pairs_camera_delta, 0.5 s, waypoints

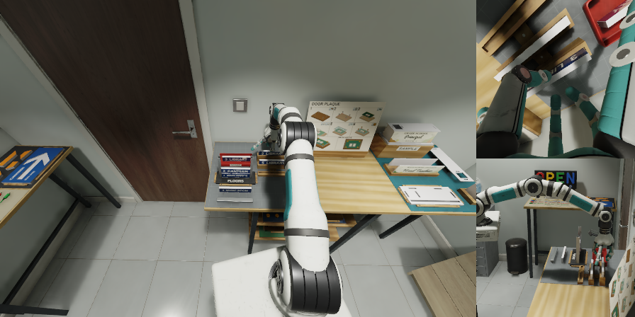R 197 -70 1091, 0 68 74, 2 -74 68, 32, tips 0 -24 147, 113 -37 129, 14 20 146, -14 19 147, -112 -37 130. Camera 871, 0 -68 -74

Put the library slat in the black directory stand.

position x=+20 y=-1 z=+0 rotation rx=-0.1 ry=-0.1 rz=-0.2 grip=+1 index index_x=-1 index_y=+0 index_z=+1 middle middle_x=+0 middle_y=+0 middle_z=+0 ring ring_x=+0 ring_y=+0 ring_z=+0 little little_x=+0 little_y=+0 little_z=+0
